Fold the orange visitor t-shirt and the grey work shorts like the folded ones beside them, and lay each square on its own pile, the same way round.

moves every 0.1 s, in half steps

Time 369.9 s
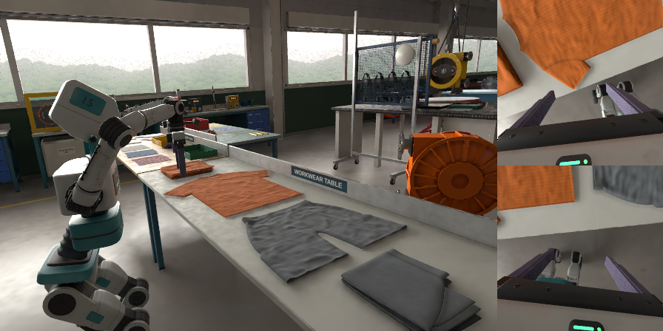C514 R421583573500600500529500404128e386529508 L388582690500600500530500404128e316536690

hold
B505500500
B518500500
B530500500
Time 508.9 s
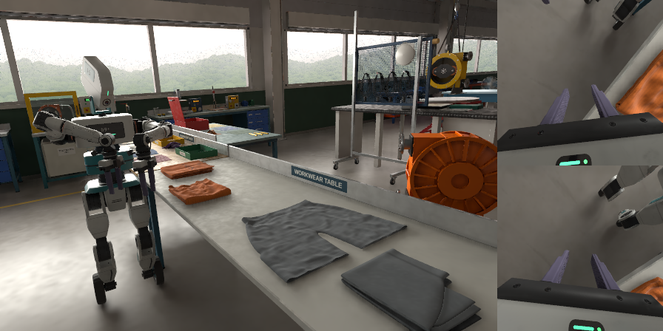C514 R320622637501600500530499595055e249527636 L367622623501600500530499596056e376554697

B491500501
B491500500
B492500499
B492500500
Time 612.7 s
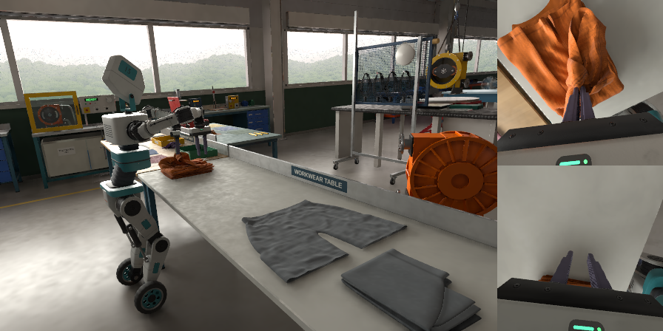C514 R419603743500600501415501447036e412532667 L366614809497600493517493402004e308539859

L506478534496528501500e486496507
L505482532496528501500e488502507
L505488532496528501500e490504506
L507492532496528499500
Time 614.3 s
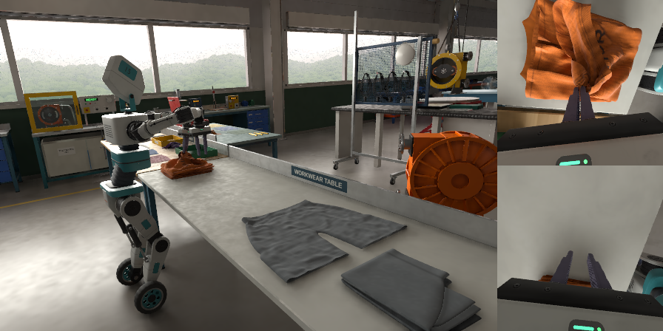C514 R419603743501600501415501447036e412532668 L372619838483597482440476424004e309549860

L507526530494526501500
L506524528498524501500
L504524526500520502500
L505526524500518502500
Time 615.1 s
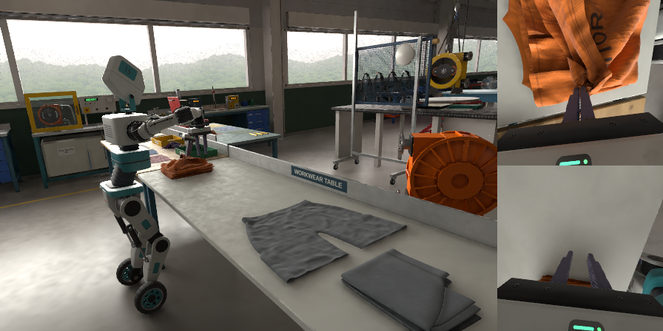C514 R419603743501600501415501447036e412532668 L374630848475595483422470444004e316555855

L504516511500508502500
L502512509502506500500
L501510506502504500500
L501506502500504500500
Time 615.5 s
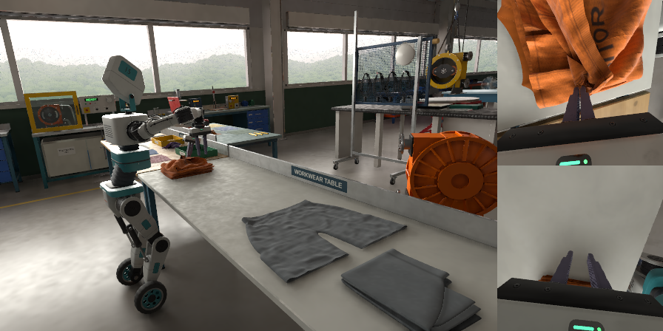C514 R419603743501600501415501447036e412532668 L374632850473595485420469448004e318557853

hold
hold
L500500502
hold
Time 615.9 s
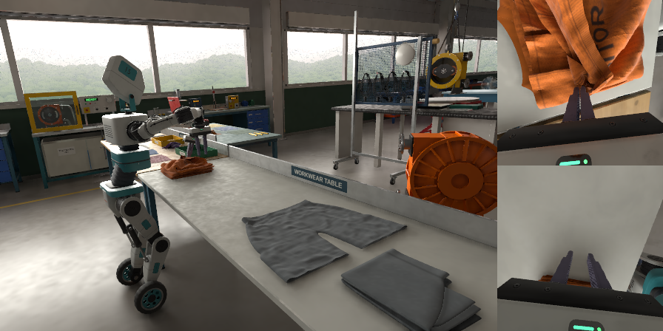C514 R419603743500600501415501447036e412532668 L374633850473595485420469449004e319557853

hold
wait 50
R496500507
R490500518500500500496
R482500533
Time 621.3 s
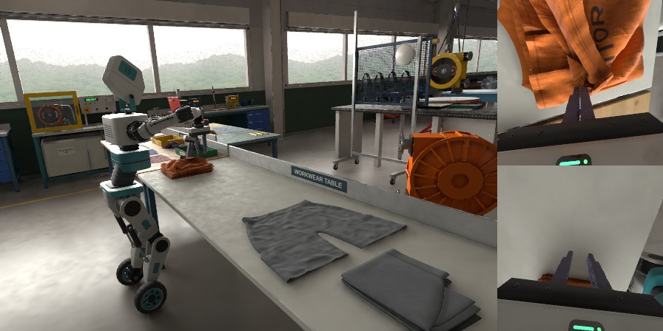C514 R418603745501600501415501447036e412532669 L374633850473595485420469449004e319557853

R476500548500500500492
R469500563
R463502571500500500496e510474572
R460502575
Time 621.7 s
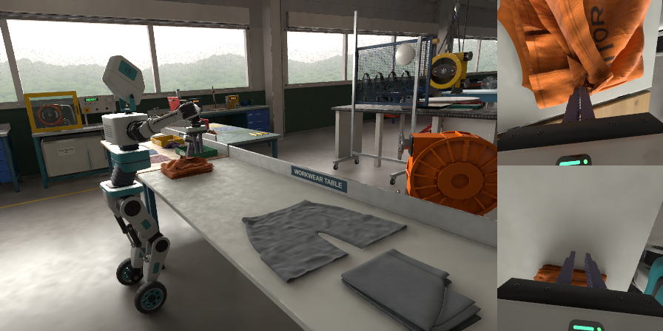C514 R410603759501600500415501447024e415528682 L374633850473595485420469449004e319557853

R460500575500500500496
R462500575
R462502575502500500495
R460502575 L500500500
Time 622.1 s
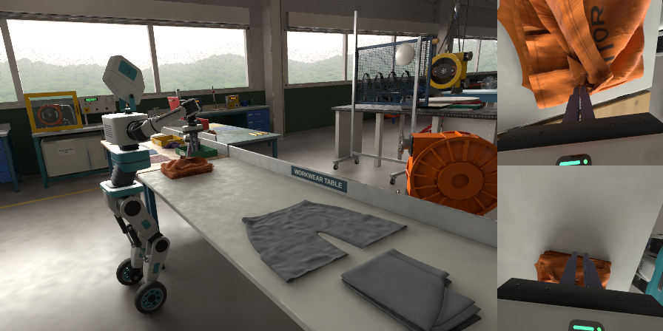C514 R402603776501600500415500447015e415525700 L374633850473595485420469449004e319557853

R460500575500500500496e486490579
R462500575e481490580
R462500573e481498574
R467500564e481502563
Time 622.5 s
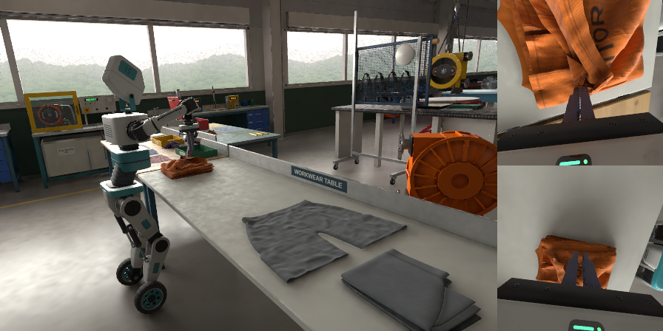C514 R393603792501600499415500447011e411523718 L374633850473595485420469449004e319557853

R473502553e482502551
R481500539502502500500e486502534
R488500524501502502503e491502521
R496500509
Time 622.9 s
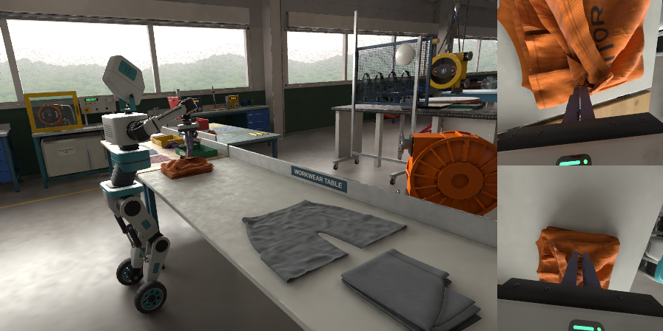C514 R389603799500600500415499448011e407524727 L374633850473595485420469449004e319557853

hold
R500500500500498498494
hold
R500500500500500500500
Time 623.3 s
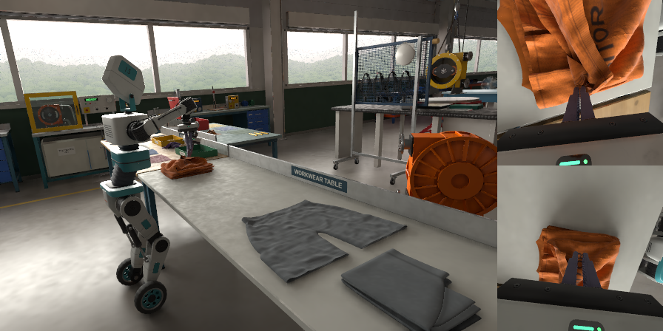C514 R389603799500600500415500447007e407524727 L374633850473595485420469449004e319557853

hold
hold
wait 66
L501500502500500500512
L504500507500500500524
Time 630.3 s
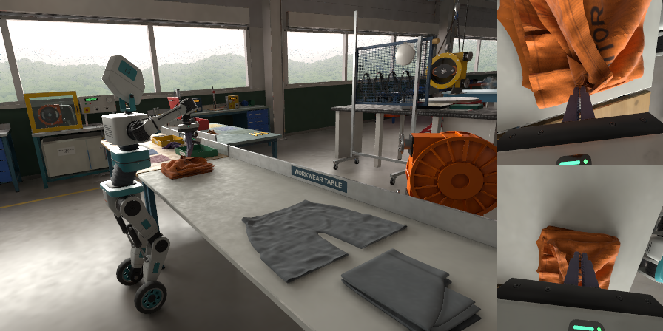C514 R389603799500600500415500447007e407524727 L374633850473595485420469449004e319557853

L506498510
L508496510500500500526
L508494508
L507492504
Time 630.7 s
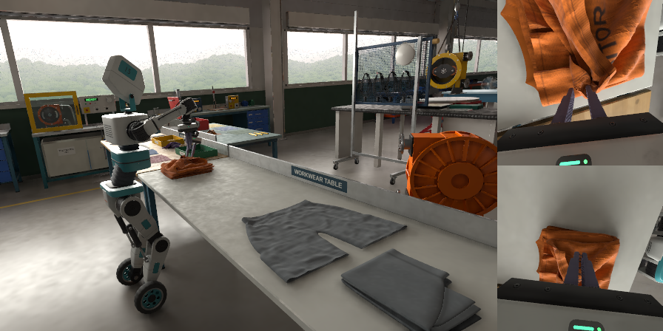C514 R389603799500600500415500447007e407524727 L376632852473595484420469449030e321557851

L507488504500500498500
L507482506503500497500
L509468506504500493500
L509456506507500489500
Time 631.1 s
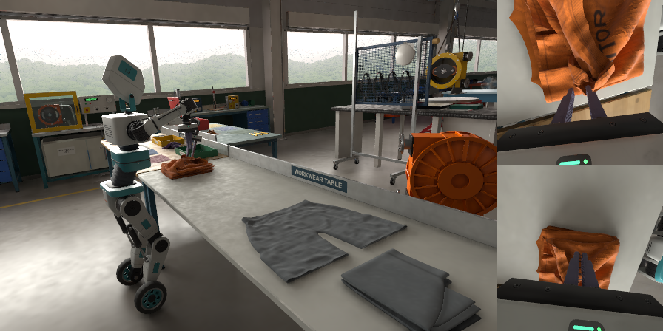C514 R389603799500600500415500447007e407524727 L378628853476596486419472448030e320555852

L504448501507500487497
L497444495508500485500e458462529
L486442482508500485500e450458531
L474446469507500487500e448462529
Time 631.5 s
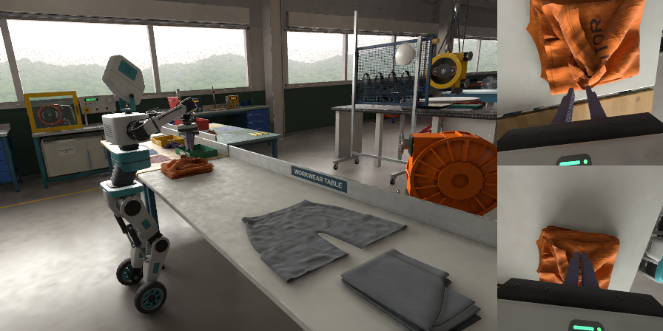C514 R389603799500600500415500447007e407524727 L377615852487599492417485447026e311547858

L465456463507500489493
L462466460505500489487
L458476459504502491500
L456484461504502493496
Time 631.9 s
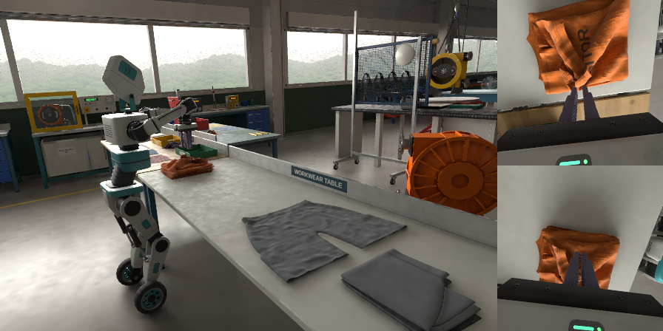C514 R389603799500600500415500447007e407524727 L369608843496600498416495447014e299542863

L457490463501500494500
L460494468501500496500
L471496477500502498500e478490505
L481498485
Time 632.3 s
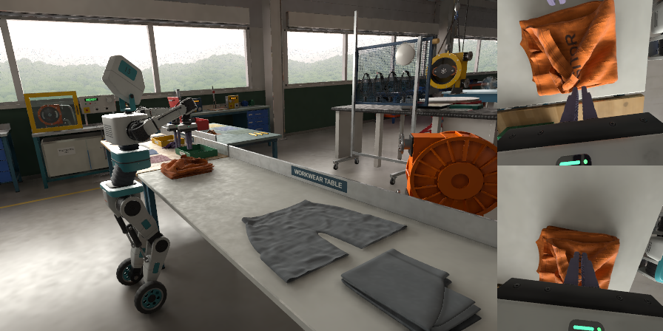C514 R389603799500600500415500447007e407524727 L361606836500600500415500447009e292540866

L490500491500500500500
hold
hold
hold
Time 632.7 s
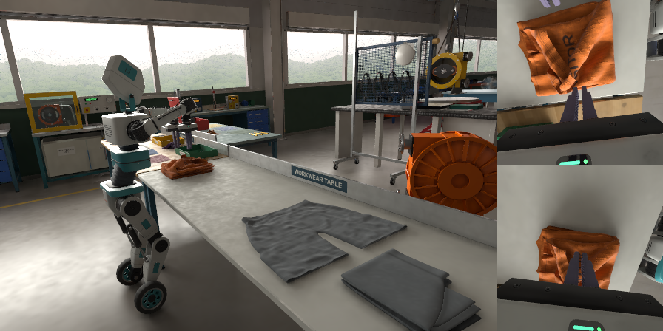C514 R389603799500600500415500447007e407524727 L359606835500600500415500447009e291540866

R503510505500500498500 L498508500500500500500
R506520510 L496516499500500498500
R508536516503502497500 L494530499503498495500
R511550521506502493500 L495542497506496493500
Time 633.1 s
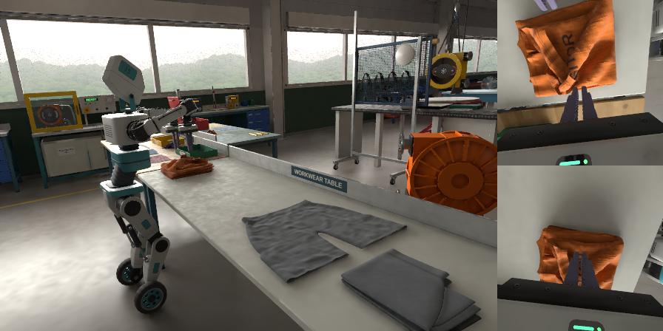C514 R390608801502600501415502448007e407526729 L359609835502600501415502447009e289542866

R510558521506502491500 L493550494506496493500
R508562516504502491500 L495554497504496493500
R506562510504502493500 L496556499503496495500
R503562507505502495500 L498558500503498495500
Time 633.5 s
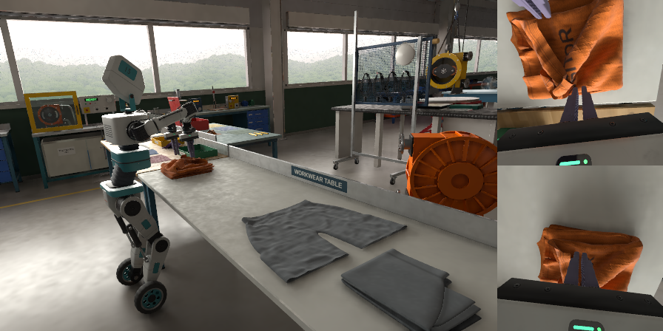C514 R392621805508600504414509449007e407531733 L357621834506600505418508444009e288547868

R501560502 L500560498
R500558500 L498558500e502518500
R500544500e500520510 L500544500
R502528500e498508508 L500526500
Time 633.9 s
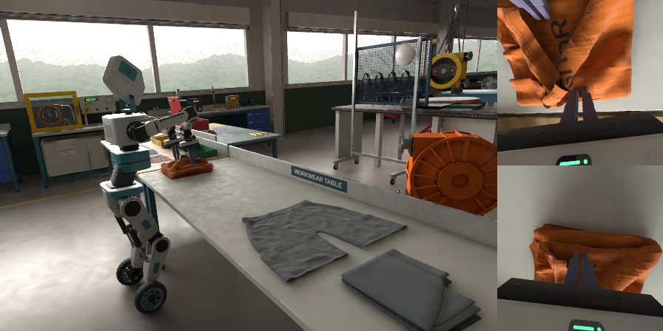C514 R392633805509599505414510450007e408537735 L357633834508600506418510444009e288551868

R500512500 L500512500
L500506500500500500497
L500500500
hold
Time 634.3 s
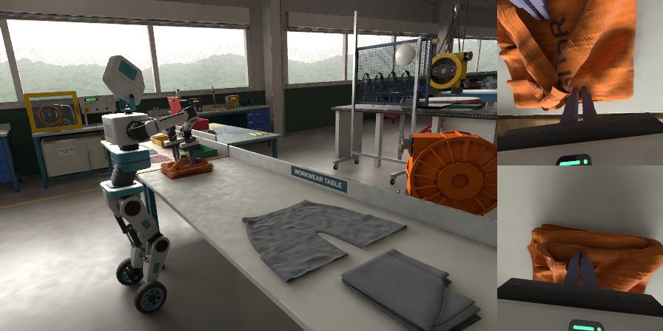C514 R392635805509599506414510450007e408537736 L357635834508600506418510444009e289552868

hold
hold
L500500500500500500506
hold
